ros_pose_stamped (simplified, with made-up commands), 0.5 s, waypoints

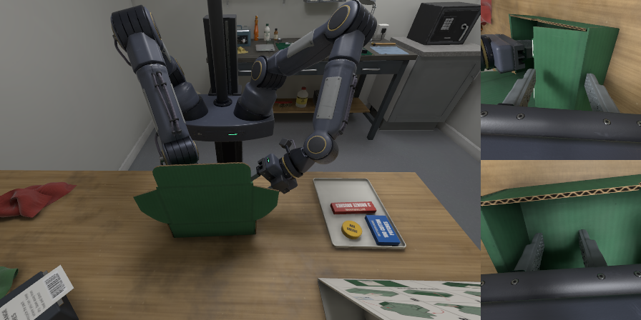R 521 -34 875, 0 0 -100, -6 100 0, 46. L 506 134 953, 5 -76 -64, -4 64 -77, 66. Base. Camera 916 135 1422, -76 -5 -65, -4 100 -2
right_pose: {position: {x: 0.5207, y: -0.0342, z: 0.8747}, orientation: {x: -0.031, y: 1.000, z: -0.001, w: 0.002}}
right_gripper: {position: 0.0464}
left_pose: {position: {x: 0.5064, y: 0.1342, z: 0.9533}, orientation: {x: -0.030, y: 0.906, z: -0.422, w: 0.013}}
left_gripper: {position: 0.0662}
base: {forward: 0.0000, left: 0.0000, turn_left: 0.000}

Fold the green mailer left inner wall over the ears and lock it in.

right_pose: {position: {x: 0.5187, y: -0.0343, z: 0.8607}, orientation: {x: -0.031, y: 1.000, z: -0.001, w: 0.000}}
right_gripper: {position: 0.0465}
left_pose: {position: {x: 0.5071, y: 0.1192, z: 0.9283}, orientation: {x: -0.034, y: 0.996, z: -0.081, w: 0.006}}
left_gripper: {position: 0.0487}
base: {forward: 0.0000, left: 0.0001, turn_left: 0.000}
